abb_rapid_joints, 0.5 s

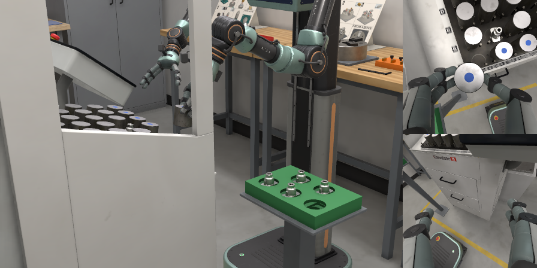R joints -48 64 112 135 -10 3, 372 -327 92, 65 49 -57, 53 -84 -12, 126, tips 0 -75 146, 12 74 147, -12 74 147. L joints 20 7 99 13 -86 72, 627 249 183, 54 -11 -83, -32 -94 -9, 42, tips 0 30 145, 12 -30 146, -12 -30 146. Torso joints 893. Base. Camera 1365 1428 620, -52 -78 -35, -83 56 -3
T_ROB_R: MoveAbsJ [-48.1,63.6,112.4,135.2,-10.1,2.9], vmax, fine, tool0;
T_ROB_R: g_MoveTo 126.1;
T_ROB_R: Set_thumb [0.0,-74.9,145.6];
T_ROB_R: Set_index [11.5,73.7,146.7];
T_ROB_R: Set_middle [-11.5,73.7,146.7];
T_ROB_L: MoveAbsJ [20.0,7.0,99.0,12.9,-85.7,72.0], vmax, fine, tool0;
T_ROB_L: g_MoveTo 42.3;
T_ROB_L: Set_thumb [0.0,29.6,144.6];
T_ROB_L: Set_index [11.5,-29.9,146.0];
T_ROB_L: Set_middle [-11.5,-29.7,146.0];
Set_torso [893.0];
Set_base [0.0,0.0,0.0];

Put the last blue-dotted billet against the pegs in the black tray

T_ROB_R: MoveAbsJ [-48.4,63.7,112.4,136.8,-10.1,1.2], vmax, fine, tool0;
T_ROB_L: MoveAbsJ [25.4,2.2,82.9,12.9,-74.9,60.4], vmax, fine, tool0;
T_ROB_L: g_MoveTo 27.3;
T_ROB_L: Set_thumb [0.0,-2.1,131.8];
T_ROB_L: Set_index [11.5,-5.0,138.0];
T_ROB_L: Set_middle [-11.5,-4.8,138.1];
Set_base [0.0,-0.1,0.0];
